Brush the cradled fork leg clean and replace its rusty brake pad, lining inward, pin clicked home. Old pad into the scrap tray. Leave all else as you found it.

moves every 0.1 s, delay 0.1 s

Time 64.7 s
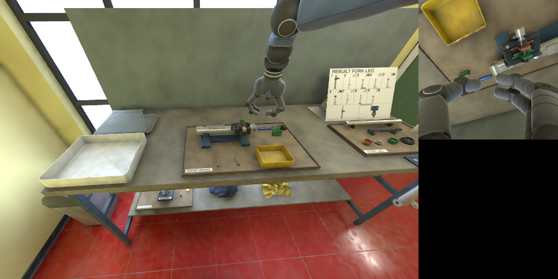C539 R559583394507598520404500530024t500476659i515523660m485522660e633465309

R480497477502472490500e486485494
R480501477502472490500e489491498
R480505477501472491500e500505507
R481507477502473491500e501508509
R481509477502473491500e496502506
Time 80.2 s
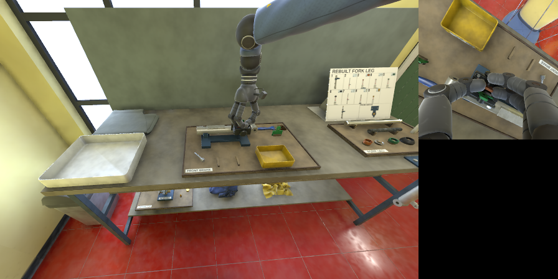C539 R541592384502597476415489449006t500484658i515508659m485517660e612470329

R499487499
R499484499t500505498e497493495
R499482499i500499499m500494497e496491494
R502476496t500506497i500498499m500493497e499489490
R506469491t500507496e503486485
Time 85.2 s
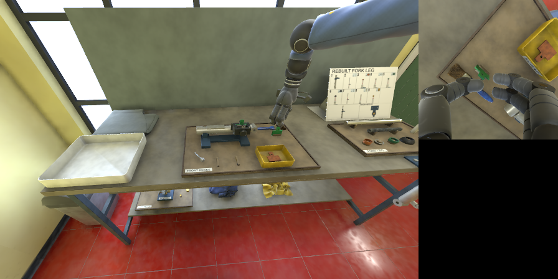C539 R587599402500600497431497428016t500480657i515518659m485518659e643481315

R502507505e509514504
R500502501502499500500
hold
hold
R499505498
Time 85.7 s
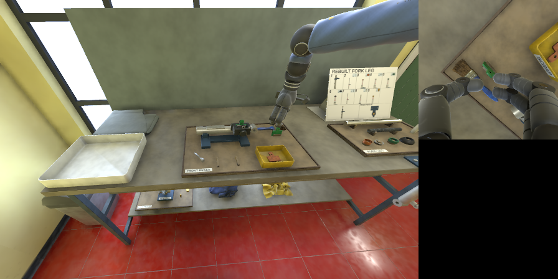C539 R587601404500600500433500426017t500479658i515519660m485519660e645484315

R499512498
R499514498
R499511499
R499507499
R498505499e504511504
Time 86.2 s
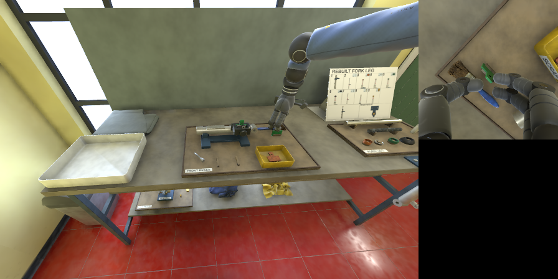C539 R587608403500600500433500426017t500479658i515519660m485519660e646488317

Re504511504
hold
R500498499
Rt500504500i500496500m500496500
Rt500505500i500495500m500495500
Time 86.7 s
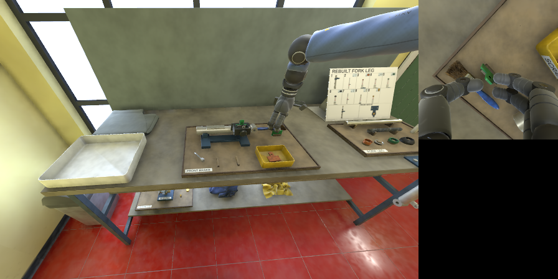C539 R587609403499600500433500426016t500480658i515518660m485518660e647490318

Ri500495500
Rt500504500i500495500m500495500
Ri500495500m500495500
Rt500503500i500495500m500495500
Rt500503500i500495500m500495500
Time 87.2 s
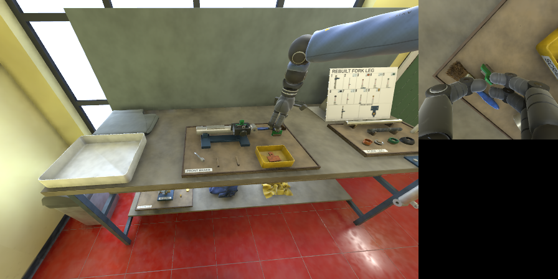C539 R587609403500600500433500426002t500486658i515510660m485511660e647490318

Rt500504500i500496500m500496500
Rt500504500
Rt500500499i500499499m500499499
Rt500503497i500496497m500498498
Rt500506496i500493496m500495497
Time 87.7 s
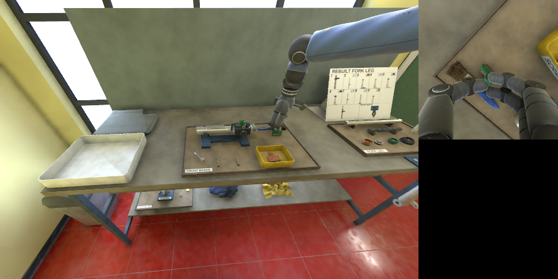C539 R587609403500600500433500426000t500489658i515508660m485507659e647490318

Rt500507495i500493496m500495497
Ri500493497m500495498
R499495499t500506497i500492497
R499492499
R499486500t500506497m500497499
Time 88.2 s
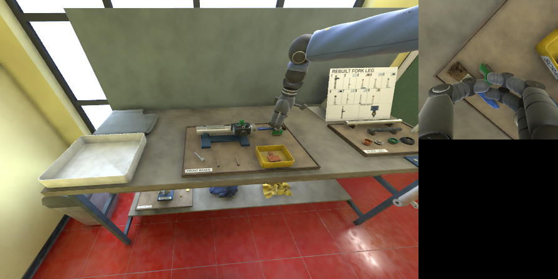C539 R587607403499600500433500426000t500491657i515506660m485503658e647489317

R498480499t500507497i500492496
R496468499m500496498
R494458498i500492495e491481493
R490453497i500491495
R486455495
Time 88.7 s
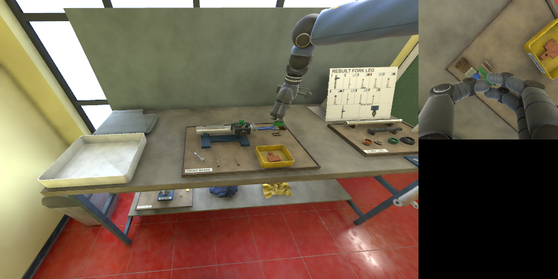C539 R585590403499600500433500426000t500491657i515506660m485503658e644481313

R479461492499500499500
R472467488
R465476485e485486501
R461484482499500500500e485488503
R459492481e486493506
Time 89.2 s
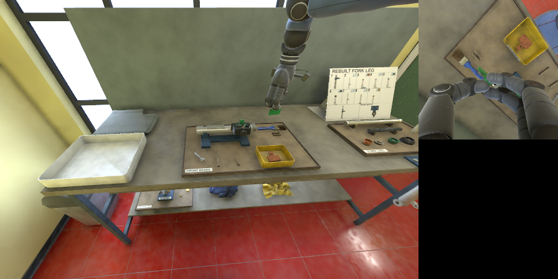C539 R570575397500600499433500426000t500491657i515506660m485503658e637472312

R458495481e487496508
R457498482e485495509
R456500485499499501500e476485506
R455502489e472486508
R456504492e475495514
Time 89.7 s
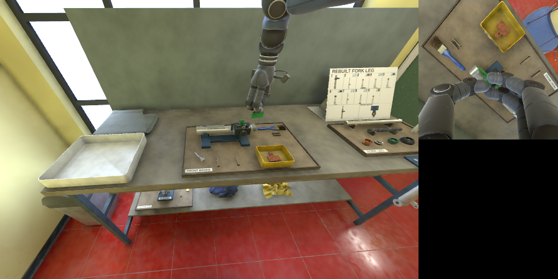C539 R547575389501600498434499425000t500491657i515506660m485503658e625465316

R465505495e482502515
R476503498
R487500498
hold
hold
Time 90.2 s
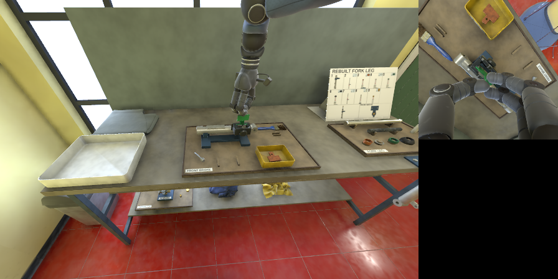C539 R537577387500600498434499425000t500491657i515506660m485503658e619465320

hold
R499499500
R500501500497501502500
R502503500495501504500
R503504500494500505500
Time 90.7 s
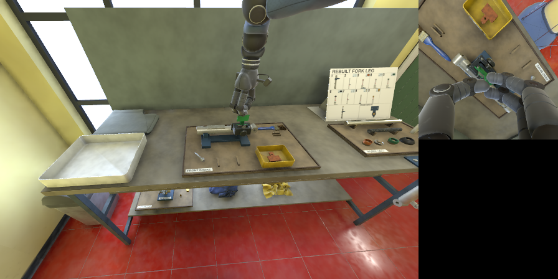C539 R537578388497600494433494426000t500491657i515506660m485503658e621467321

R503503500494500505500
R502503500494501505500
R502504500496501506500i500490494
R502504499498500508500
R503504499500500508500
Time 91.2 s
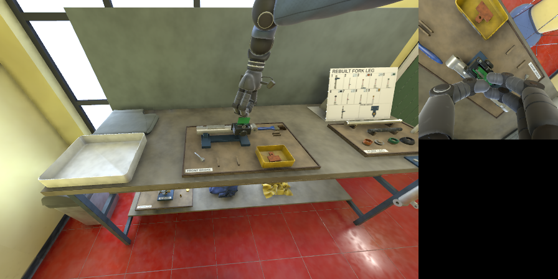C539 R539581388486598486434480427000t500491658i515506660m485503658e628474322

R503504499500500507500
R502504500500500506500
R501504500500500504500
R500505499
R500504499e501502501
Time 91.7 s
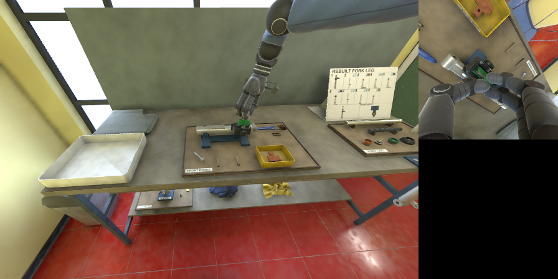C539 R539584388477596486437474427000t500491658i515506660m485503658e636481321

R500503499
R501501499
R502500499500500499500
R500500499500500496500
R497500499501500492500
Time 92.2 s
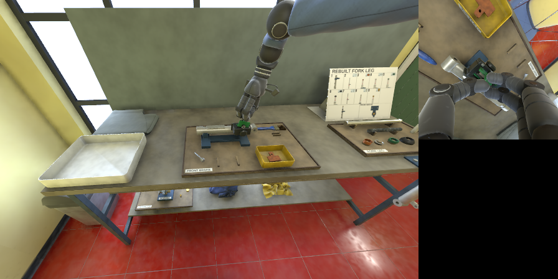C539 R540585388479597486436475427000t500491658i515506660m485503658e634480321

R494501499501500489500
R493501499501500489500
R494502499501500490500
R496503498502500491500
R496503498502500493500
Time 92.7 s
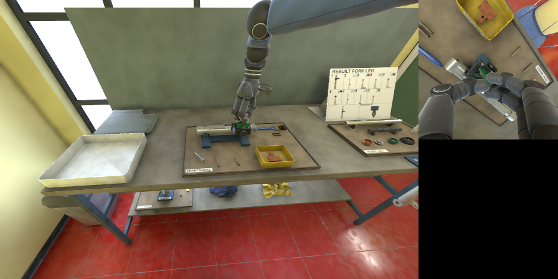C539 R539587388497599488433489427000t500491658i515506660m485503658e621473326

R497503497502500496500
R498503498502500498500
R498503498502500499500
R498502498
R499503498501500500500
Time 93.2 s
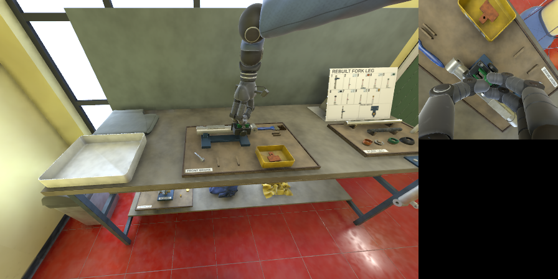C539 R538589387501600491432494427000t500491657i515506660m485503658e618472327

R499498499t500505498i500490493
hold
hold
R499499499
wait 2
Rt500503499i500495497m500498499
Rt500500499i500499500m500499500
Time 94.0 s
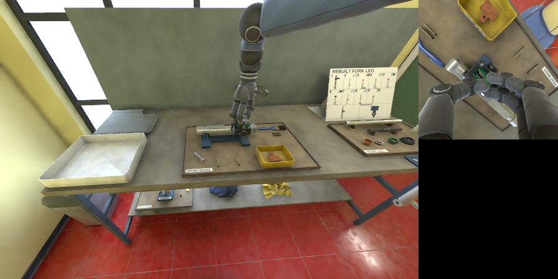C539 R538589387501600491432494427000t500491658i515506660m485503658e619472326

Rt500498500i500501500m500502500
Rt500497500i500502500m500503500
Rt500496500i500504499m500504500
Rt500491501i500510499m500510500
Rt500489502i500511499m500511501
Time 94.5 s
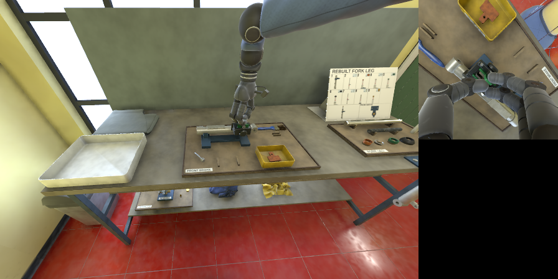C539 R538589387501600491432494427000t500488657i515510660m485506658e619472326

R499499499t500489502i500507500
Rt500491502m500505502
Rt500491502m500503501
R500497501t500488503i500503501m500505501
R500492501t500488503i500503500
